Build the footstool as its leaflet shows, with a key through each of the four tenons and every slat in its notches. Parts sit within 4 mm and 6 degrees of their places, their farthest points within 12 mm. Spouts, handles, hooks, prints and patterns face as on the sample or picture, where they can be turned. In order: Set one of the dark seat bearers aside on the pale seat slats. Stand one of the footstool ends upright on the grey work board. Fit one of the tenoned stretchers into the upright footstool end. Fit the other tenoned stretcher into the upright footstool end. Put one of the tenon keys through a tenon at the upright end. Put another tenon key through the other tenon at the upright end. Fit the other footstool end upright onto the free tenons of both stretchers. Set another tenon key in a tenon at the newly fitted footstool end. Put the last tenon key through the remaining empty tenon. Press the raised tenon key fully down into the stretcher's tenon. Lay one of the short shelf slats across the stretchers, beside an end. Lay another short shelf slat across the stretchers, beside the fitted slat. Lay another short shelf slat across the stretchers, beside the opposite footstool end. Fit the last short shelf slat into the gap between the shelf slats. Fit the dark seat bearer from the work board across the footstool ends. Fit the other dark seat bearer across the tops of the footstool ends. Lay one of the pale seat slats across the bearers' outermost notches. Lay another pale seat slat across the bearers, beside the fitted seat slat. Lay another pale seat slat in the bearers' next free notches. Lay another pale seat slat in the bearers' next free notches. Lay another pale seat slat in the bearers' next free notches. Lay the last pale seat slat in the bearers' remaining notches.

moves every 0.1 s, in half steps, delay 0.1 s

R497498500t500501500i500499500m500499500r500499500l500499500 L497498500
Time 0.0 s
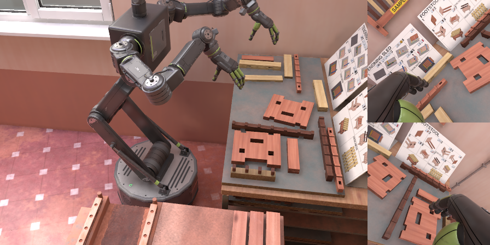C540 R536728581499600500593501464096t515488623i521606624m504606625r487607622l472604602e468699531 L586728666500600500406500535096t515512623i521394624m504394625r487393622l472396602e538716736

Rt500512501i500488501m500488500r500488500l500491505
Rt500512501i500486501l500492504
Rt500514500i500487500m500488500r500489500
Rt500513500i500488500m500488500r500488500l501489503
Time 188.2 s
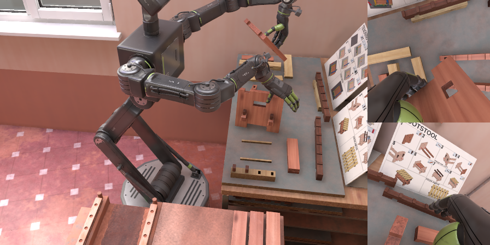C540 R592750570508599508590496456096t515488623i521606624m504606625r487607622l472604602e512700519 L593729662427563475441422478091t515503624i521397625m505398625r488398622l472403606e548694704

R484468501512524524500 L501542504493470518500
R486476500512524524500 L503542503491472517500
R487482498514526523500 L503542503490472515500
R486488500515526522500 L501542504488470517500
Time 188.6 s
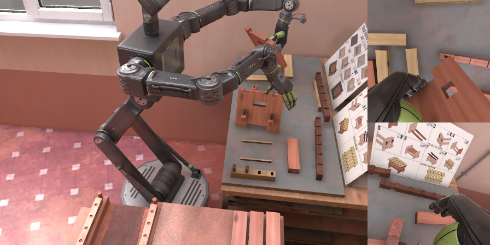C540 R589744571492598518579517441096t515488623i521606624m504606625r487607622l472604602e514697525 L595739662427551455457414472091t515503624i521397625m505398625r488398622l472403606e548699705

R486492500517526520500 L501542504488470517500
R486498500519524520500 L500542506487472515500
R484502498519524520500 L501542504487472512500
R484506498519526517500 L500542503487470512500
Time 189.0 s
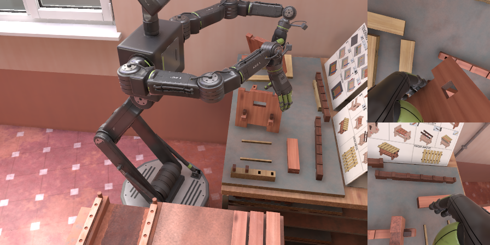C540 R586743572482593533562537431096t515488623i521606624m504606625r487607622l472604602e516697529 L596749662434537435474407473091t515503624i521397625m505398625r488398622l472403606e547704707

R484508498521526516500 L500542503486470514500
R483510497521524516500 L498544504484472512500
R482510498522524515500e502512496 L499544501483472511500
R482510498524526513500 L499546501484470510500
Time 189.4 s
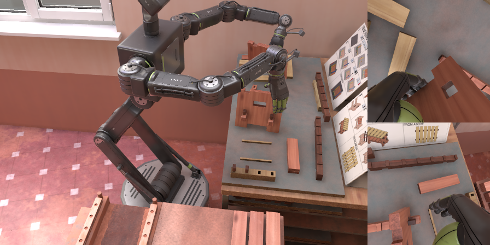C540 R583745572479584551543555428096t515488623i521606624m504606625r487607622l472604602e516701528 L597759663447523418488403480091t515503624i521397625m505398625r488397622l472403606e545709709

R482510498524526513500 L498546504483470508500
R482512498525524512500 L497546503484474507500
R482510498525524509500 L499544501486478505500
R482510498525526509500 L497532500490484504500
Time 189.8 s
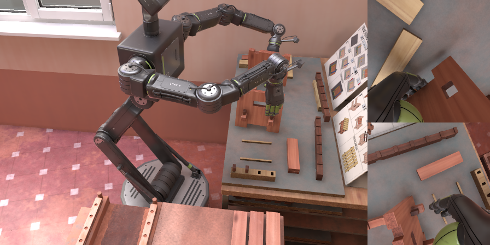C540 R580747573483571569523571433096t515488623i521606624m504606625r487607622l472604602e514705524 L598770663464509407497400491091t515503624i521397625m505398625r488397621l472403606e541714711

R482510498527526508500 L497518500494490503500
R480512500528524506500 L499506499
R480512500527524505500
R480510500527524502500 Li499529503r499509502
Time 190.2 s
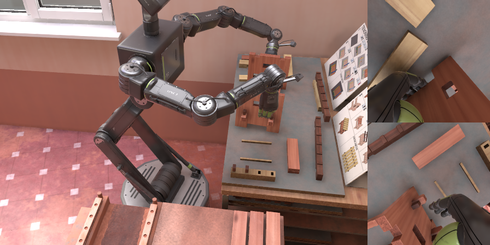C540 R577749574494554584507584446096t515488623i521606624m504606625r487607622l472604602e509713516 L599774663471505405499400495091t515503624i521397625m505398625r488397621l472403606e541717712

R479510501527526502500 L496494498
R479512501528526501500
R479512501527524499500e461542468
R480516502526524498500e460540469
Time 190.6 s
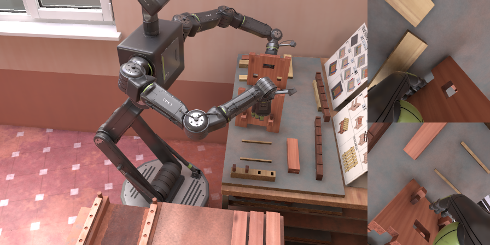C540 R574752575511536592497593464096t515488623i521606624m504606625r487607622l472604602e502723508 L599774663470505405499400495091t515503624i521397625m504398625r487398622l472403606e541717712

R482522501526522498500 Lr501508501
R484540501521518496500
R489558500514514497500
R492572500509508497500
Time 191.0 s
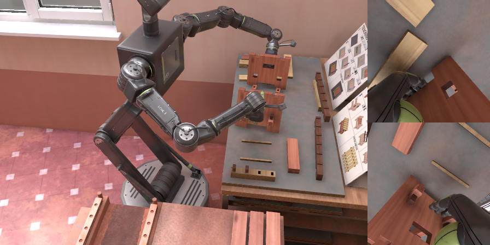C540 R572758575526520594495598481096t515488623i521606624m504606625r487607622l472604602e492733503 L599774663470505405499400495091t515503624i521397625m504398625r487398622l472403606e541718712

R494574497
R496558498
R496536498500500500500
R496516498
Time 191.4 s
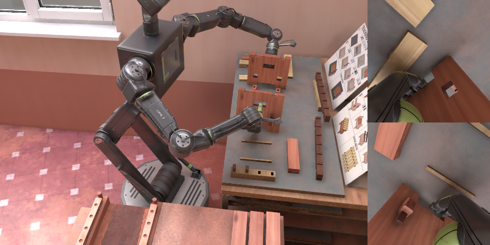C540 R571772575529517594495598483096t515488623i521606624m504606625r487607622l472604602e488742504 L599774663470505405499400495091t515503624i521397625m504398625r487398622l472403606e541718712

hold
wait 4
L499494499
hold
hold
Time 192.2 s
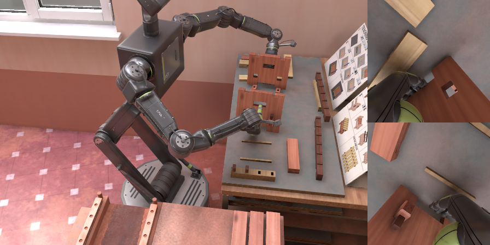C540 R571774575529518594495598483096t515488623i521606624m504606625r487607622l472604602e487743504 L599774663470505405499400495091t515503624i521397625m504398625r488398622l472403606e541718711

hold
R499500501500502500500
R500504506501504499500
R500508511501506499500
R501510516501506499500
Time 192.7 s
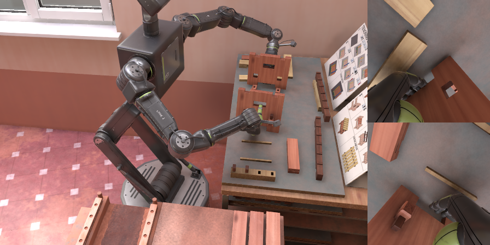C540 R572774576531517594495599484096t515488623i521606624m504606625r487607622l472604602e487743505 L599774663470505405499400495091t515503624i521397625m504398625r488398622l472403606e541718711

R504510518
R505506520499504499500
R504504518
R502502517
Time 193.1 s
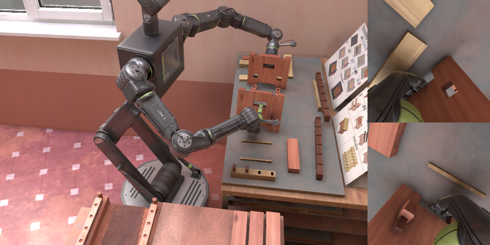C540 R573777580534517592495599484096t515488623i521606624m504606625r487607622l472604602e488745507 L599774663470505405499400495091t515503624i521397625m504398625r488398622l472403606e541718711

R501500513
R500500508
hold
R497498500
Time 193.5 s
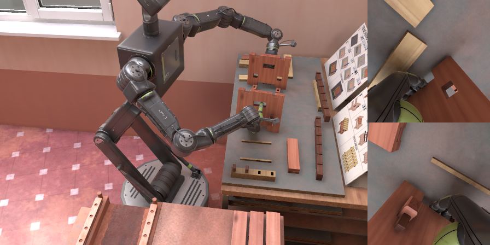C540 R574777583534517592495599484096t515488623i521606624m504606625r487607622l472604602e490745509 L599774663470505405499400495091t515503624i521397625m504398625r488398622l472403606e541718711

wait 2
Rt500504501i500496501m500495500r500495500l500497502
hold
Rt500499500i500493501m500495500
Ri500499500m500495500r500496500
Rm500495500l500499501 Lt500457497
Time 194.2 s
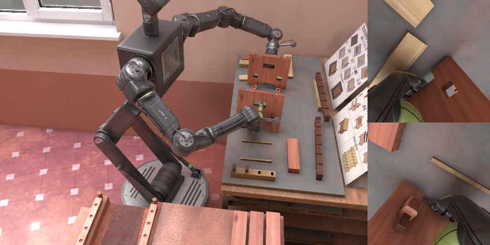C540 R574777583534517592495599484096t515489623i521602625m504601625r488602622l472602604e490745509 L599774663470505405499400495091t515503624i521397625m504398625r488398622l472403606e541718711

Rt500505501i500499500m500499500r500494500l500497501
Rt500522504i500489502m500496500r500499500l500494503
Rt501538503i500481502m500491500r500496500l500496502
Rt502549500i499475502m500486500r500493501
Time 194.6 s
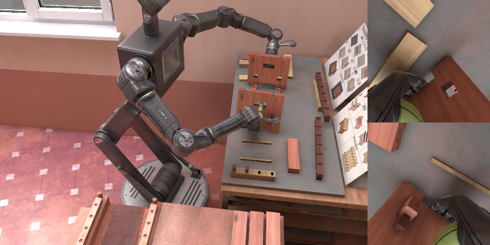C540 R574778583534517592495599484094t515491624i521600625m504600625r488599622l472596606e490745509 L599774663470505405499400495091t514503624i521397625m504398625r488398622l472403606e541718711

Ri499475502r500492501
Rt501547499i499474502m500484500r500491501l500499500
R497498497503500500500
R496498496507500499500
R496498493509500497500
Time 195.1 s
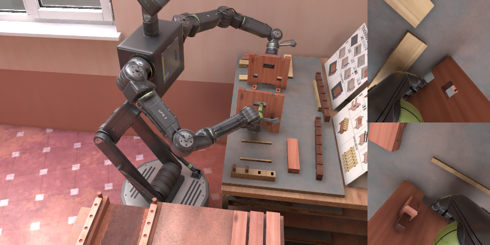C540 R574777583534516593495599484091t515493624i521599625m504599625r487599622l472595607e489746509 L599774663470505405499400495091t514503624i521397625m504398625r488397622l472403606e541718711

R495500491511500497500
R493500490516500496500
R493500487517500495500e484512498
R493500487516500496500
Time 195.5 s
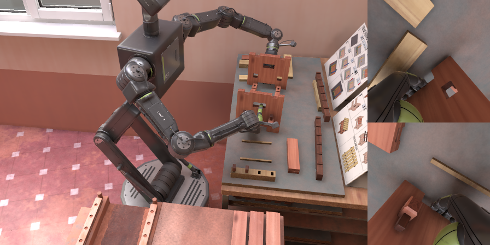C540 R574777582534509594498600492091t515493624i521599625m504599625r487599621l472595607e487748508 L599774663470505405499400495091t514503624i521397625m504398625r488397622l472403606e541718711

R493500490516500496500
R493500490514500495500
R495500491511500497500
R496498493509500497500 Lt502457497r500509502
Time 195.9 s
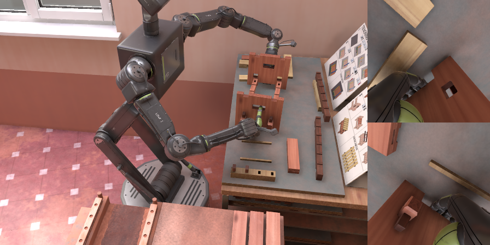C540 R573778580534498594501600502091t515493624i521599625m504599625r487599622l472595607e483751508 L599774663470505405499400495091t514503624i521397625m504398625r488397622l472403606e541717711

R496498496
hold
hold
L497496494497500500500
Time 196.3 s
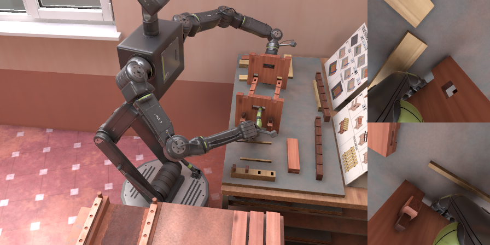C540 R573778579534495594502600504091t515494624i520600625m504599625r487599621l472595607e483752508 L599774663470505405499400495091t515503624i521397625m504398625r487398622l472403606e541717711

L499498493
L499502490494502500500
Rt500546499i500473502r501491501 L499504487493502498500
L499504490494502500500
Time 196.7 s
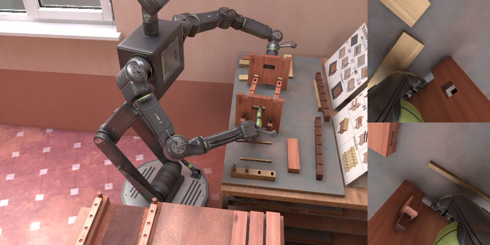C540 R573778579534496594502600504091t515493624i520600625m504599625r487599621l472595607e483752508 L599775662470502405499400499091t515503624i521397625m504398625r487398622l472403606e542719710

L499500493
L499496496499500501500
hold
L496496498
